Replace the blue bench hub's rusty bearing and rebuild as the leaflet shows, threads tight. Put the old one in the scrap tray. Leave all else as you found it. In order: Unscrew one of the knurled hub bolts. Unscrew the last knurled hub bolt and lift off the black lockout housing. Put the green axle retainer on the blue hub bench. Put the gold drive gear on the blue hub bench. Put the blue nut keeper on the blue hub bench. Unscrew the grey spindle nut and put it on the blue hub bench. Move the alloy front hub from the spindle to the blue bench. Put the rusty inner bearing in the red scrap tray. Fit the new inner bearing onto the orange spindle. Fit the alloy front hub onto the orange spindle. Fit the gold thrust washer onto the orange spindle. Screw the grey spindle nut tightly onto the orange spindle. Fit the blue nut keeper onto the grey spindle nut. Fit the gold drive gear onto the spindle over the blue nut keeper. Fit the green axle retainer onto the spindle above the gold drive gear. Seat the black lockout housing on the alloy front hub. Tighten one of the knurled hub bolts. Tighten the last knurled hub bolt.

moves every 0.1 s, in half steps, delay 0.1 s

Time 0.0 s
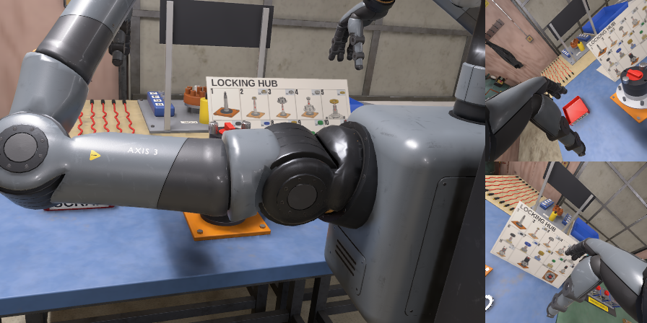C520 R565535516500600500477500597096t517487622i529606624m506607625r482607621e649527476 L452533456500600500523500403096t517513622i529394623m506393625r482393621e450551372

hold
B501500505
B505500517
L498500499 B510500535
R495502502 L496502500 B515501551
B518501562
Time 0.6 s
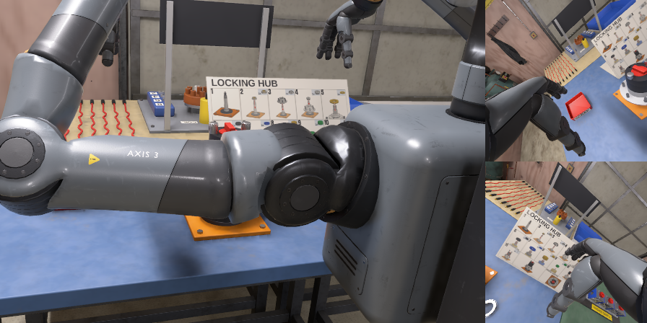C520 R556535518499600500471500596096t517487622i529606624m506607625r482607621e644527481 L447532449500600500529500404096t517513622i529394623m506393625r482393621e450551367

R493500501 L494502499 B520501566
R497498498 B520501566
B518501562
B516501553
B512501540
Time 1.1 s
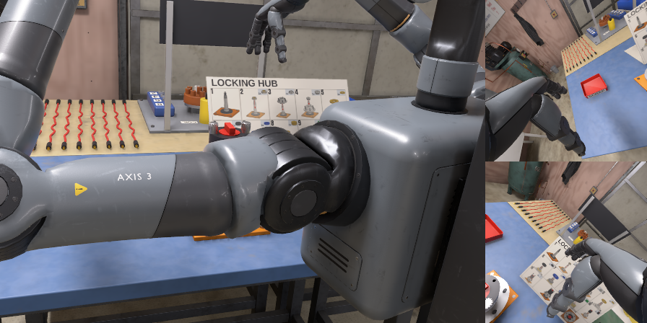C520 R517535517500600500449500586096t517487622i529606623m506607625r482607621e612527503 L428533424500600499551499414096t517513622i529394623m506393625r482393621e452551346

R503500500 B507500524
R506500500 L504498501
R510498502 L507498504
hold
hold
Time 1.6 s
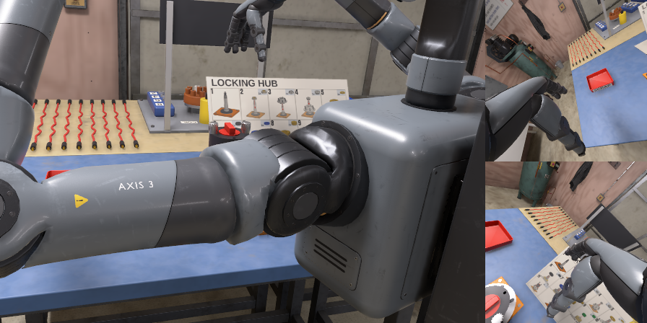C520 R509535515500600500444500583096t517487622i529606623m506607625r482607621e601527509 L425533418500600500557500418096t517513622i529394623m506393625r482393621e454551339

hold
hold
L500500497
hold
L503498500
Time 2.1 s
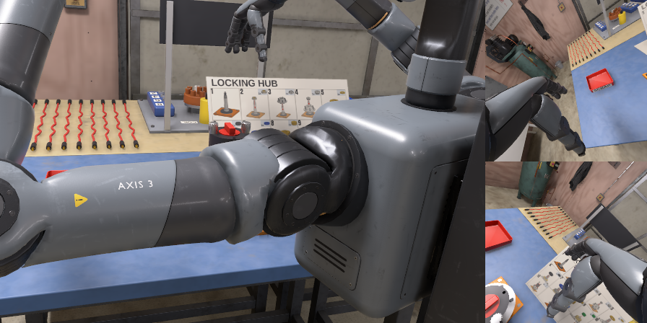C520 R508535516500600500444500583096t517487622i529606623m506607625r482607621e601527509 L425533418500600500556500417096t517513622i529394623m506393625r482393621e454551339

hold
hold
L499502499
hold
Re503496503 Le501500499
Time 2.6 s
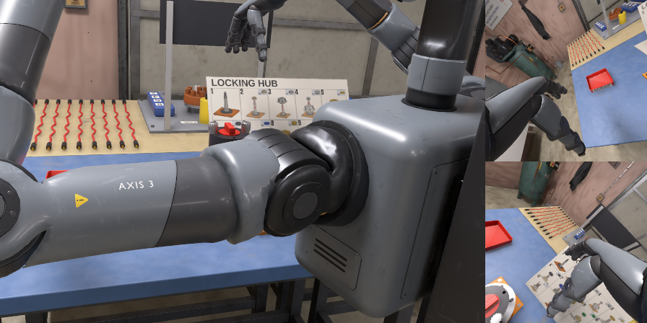C520 R509535516500600500444500583096t517487622i529606623m506607625r482607621e601527509 L425533418500600500556500417096t517513622i529394623m506393625r482393621e454551339

hold
R500502500e506492503 Le501498499
Re507490502
Re507488502 Le503498497
Re506488503 Le503498497
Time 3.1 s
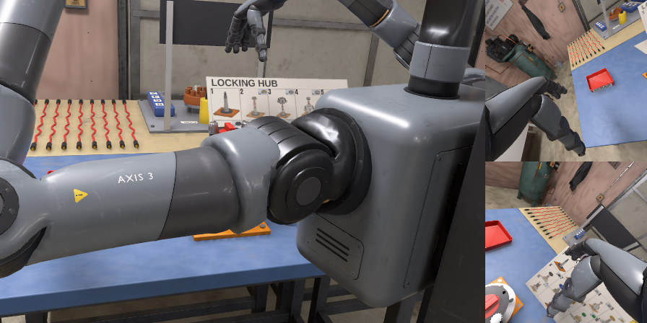C520 R508535516500600500444500583096t517487622i529606623m506607625r482607621e602525509 L425533418500600500556500417096t517513622i529394623m506393625r482393621e454551338

Re507486504 L500500500e504496496
Re508486503 Le504496496
R501502499e508484503 Le506496494
Re508482503 Le507494496
Re508480503 Le509492494
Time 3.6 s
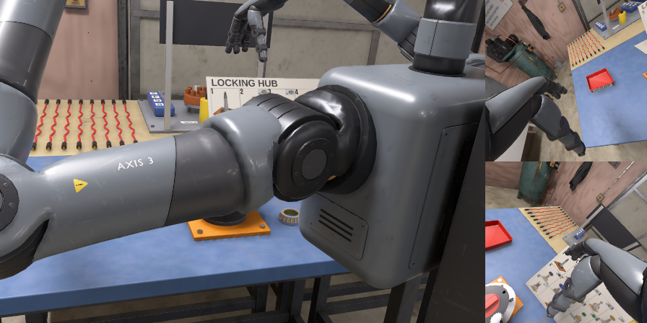C520 R509535516500600500444500583096t517487622i529606623m506607625r482607621e604522510 L425533418500600500557500418096t517513622i529394623m506393625r482393621e455550337

Re508480503 L500502500e510492493
Re508478503 Le511490492
Re508478503 Le511488492
Re508478503 Le511488492
Re507480502 Le513488493
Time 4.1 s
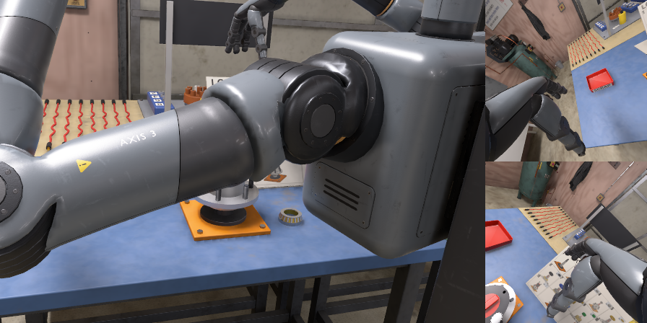C520 R509535516500600500444500583096t517487622i529606623m506607625r482607621e606516511 L425533418500600500556500417096t517513622i529394623m506393625r482393621e458547335

Re507478502 Le514486492
Re507476502 Le514484492
Re507478502 Le514486492
Re507480502 L500500500e514486492
Re506480500 Le514484492
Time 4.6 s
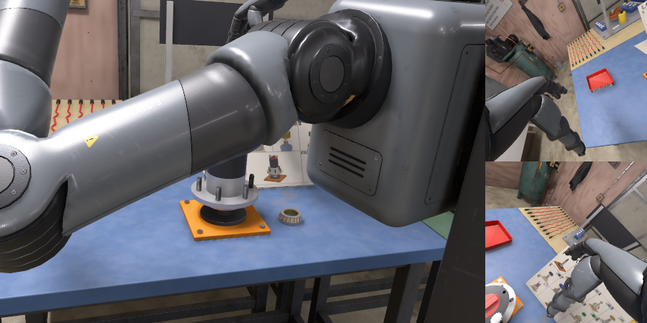C520 R509535516500600500444500583096t517487622i529606623m506607625r482607621e608510511 L425533418500600500556500417096t517513622i529394623m506393625r482393621e462543333

Re506478500 Le514484492
Re506480500 Le516482493
Re506478500 Le517480492
Re506476500 Le519478490
Re506476500 Le519478490
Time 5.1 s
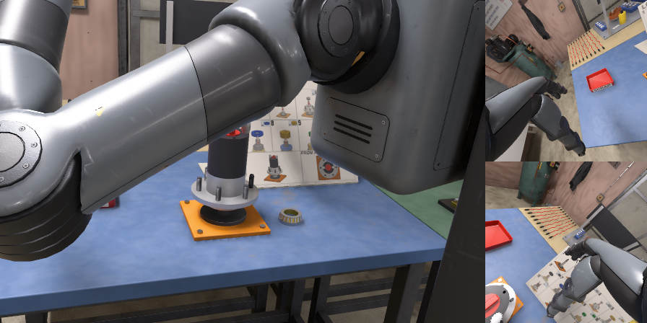C520 R508535516500600500444500583096t517487622i529606623m506607625r482607621e610504511 L425533418500600500556500417096t517513622i529394623m506393625r482393621e466538331

Re504476499 Le519476490
Re504476499 Le519476490
Re504476499 Le517474492
R501500499e504476499 L500500500e517474492
Re504476499 Le517474492
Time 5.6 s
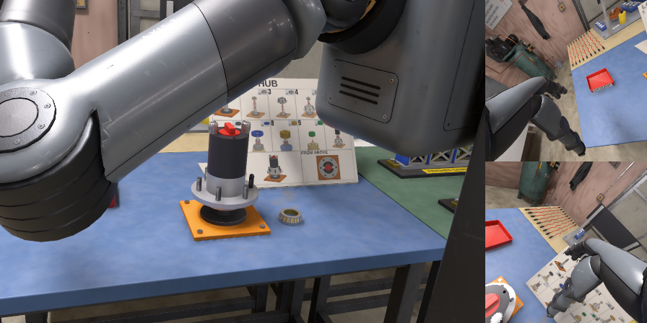C520 R509535516500600500444500583096t517487622i529606623m506607625r482607621e611497511 L425533418500600500556500417096t517513622i529394623m506393625r482393621e471532328

Re503478500 Le517474492
Re501478499 Le516474493
R500498500e501478499 Le516474493
Re501478499 Le516472493
Re501478499 Le514474495
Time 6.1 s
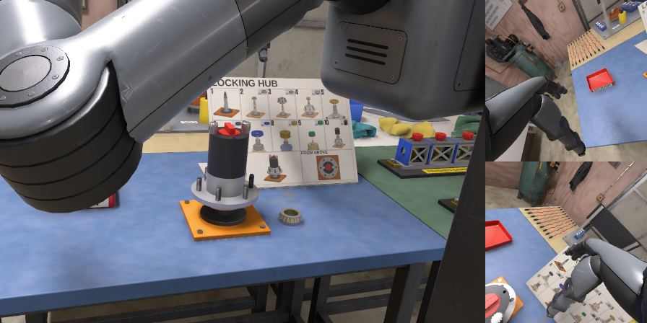C520 R509535516500600500444500583096t517487622i529606623m506607625r482607621e611491511 L425533418500600500556500417096t517513622i529394623m506393625r482393621e476525326

Re501482499 L500498500e511478497
Re501486499 Le509482497
Re501488499 Le509486497
R500498500e501490499 Le507488499
Re499494499
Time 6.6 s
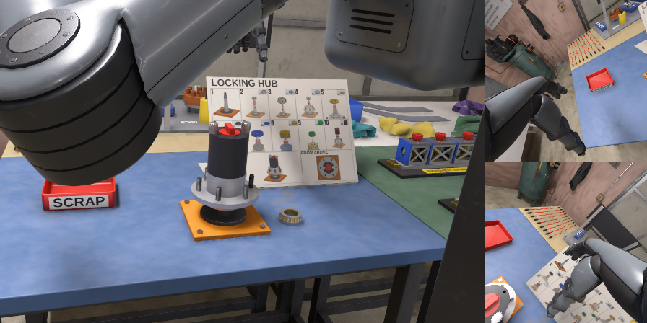C520 R509535516500600500444500583096t517487622i529606623m506607625r482607621e612486511 L425533418500600500556500417096t517513622i529394623m506393625r482393621e479519325

hold
L500498500
Re500494500 Le501494499
hold
hold
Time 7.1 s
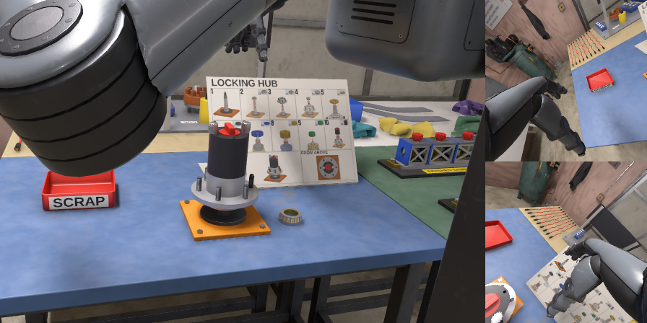C520 R509535516500600500444500583096t517487622i529606623m506607625r482607621e612485511 L425533418500600500556500417096t517513622i529394623m506393625r482393621e480517325

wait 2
E497500
E486500
E476499
E476499
hold
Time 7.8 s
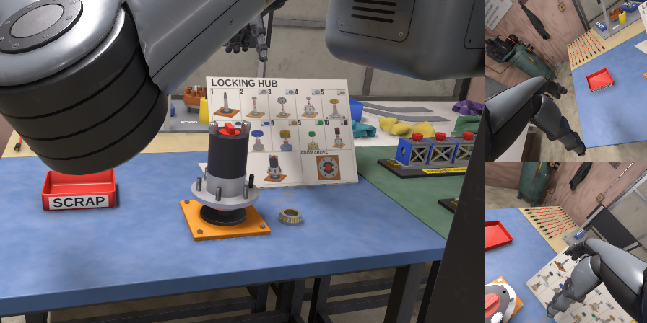C520 R509535516500600500444500583096t517487622i529606623m506607625r482607621e612485510 L425533418500600500556500417096t517513622i529394623m506393625r482393621e480517325

hold
hold
hold
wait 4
Lr501511502
Lr504542495
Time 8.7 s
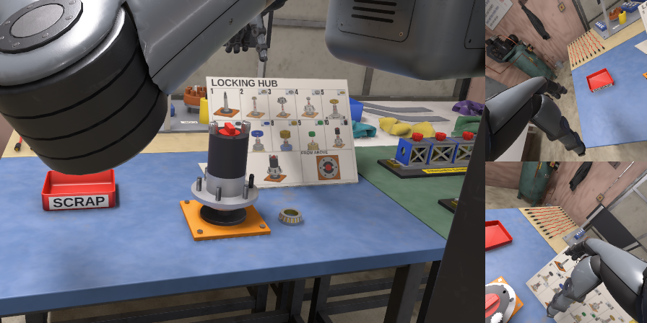C520 R509535516500600500444500583096t517487622i529606623m506607625r482607621e612485510 L425533418500600500556500417096t517513622i529394623m506393625r482393621e480517325

Lr505564468
Lr504554450
Lr501527455
hold
Lr500501492
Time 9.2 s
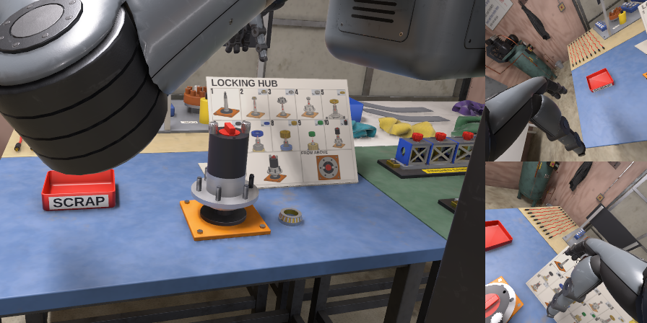C520 R509535516500600500444500583096t517487622i529606623m506607625r482607621e612485510 L425533418500600500556500417096t517513622i529394623m506393625r487461574e480517325

Lr500500495
R500500497499500502500 Lr500499496
R498502490495502503500
R492508478487504510500
R486514464479504516500
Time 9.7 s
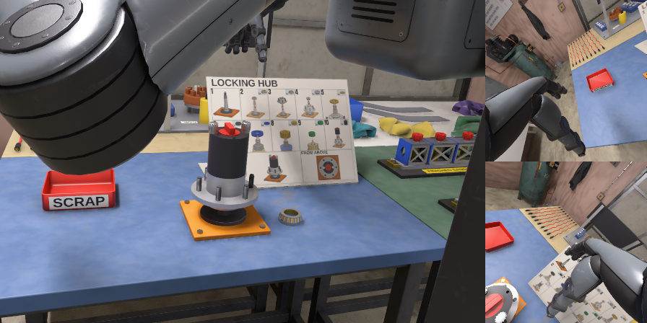C520 R508535515499600499444501583096t517487622i529606623m506607625r482607621e612485510 L425533418500600500556500417096t517513622i529394623m506393625r487460567e480517325

R479516451471508522500e508518496
R476514435458512528500e512522495
R474510426449516533500e518532491
R470502417439522535500e520540488
R470492412429528537500e523544485
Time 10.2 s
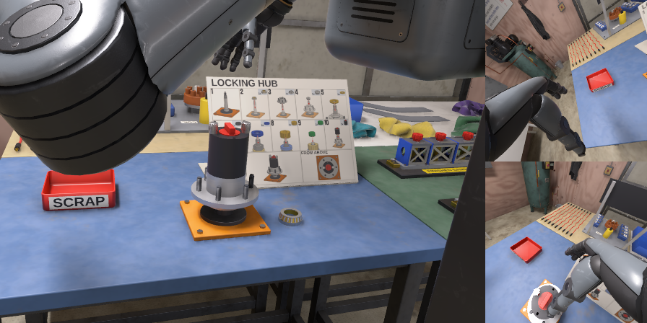C520 R500539496471588463452520585096t517487622i529606623m506607625r482607621e615491509 L425533418500600500556500417096t517513622i529394623m506393625r487460567e480517325

R471476413417532540500e528546482
R473460420406538541500e532552477
R479442435397544539500e534554471
R485430456385550537500e538554467
R492422485375554534500e541554461
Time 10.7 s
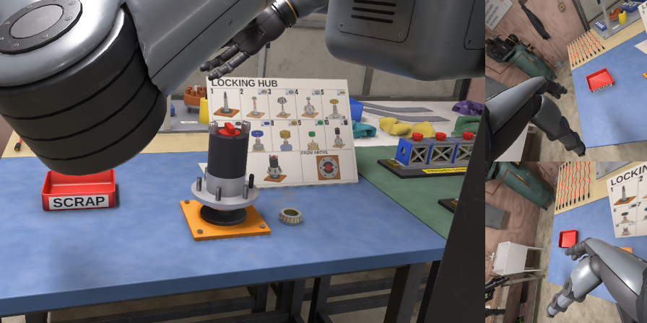C520 R492526474428519433463571560096t517487622i529606623m506607625r482607621e622505503 L425533418500600500556500417096t517513622i529394623m506393625r487460567e480517325

R502432510362552525500e540560453
R511452527347548515500
R518478547335546507500
R527504564330544503500
R533532567331538502500
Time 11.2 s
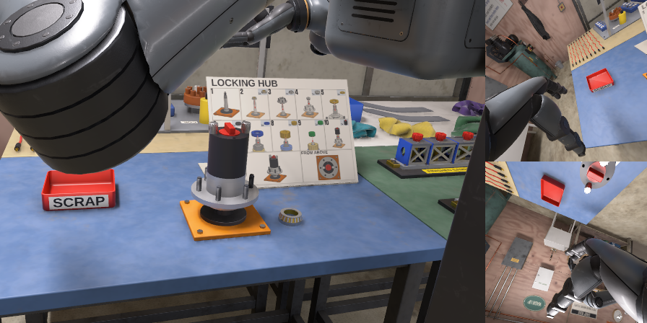C520 R493511483411454508456578455096t517487622i529606623m506607625r482607621e632521490 L425533418500600500556500417096t517513622i529394623m506393625r487460567e480517325

R533554557337528501500
R535570542341522503500
R537580534344520505500
R541586526349520509500
R543588518353520513500
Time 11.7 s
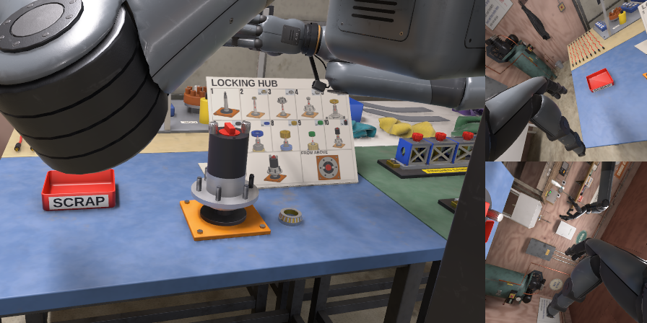C520 R503530498421519558439465429096t517487622i529606623m506607625r482607621e640535469 L425533418500600500556500417096t517513622i529394623m506393625r487460567e480517325

R546590507359522515500
R548586501365522517500
R548582496374522520500
R547578490383522522500
R546572486390524522500
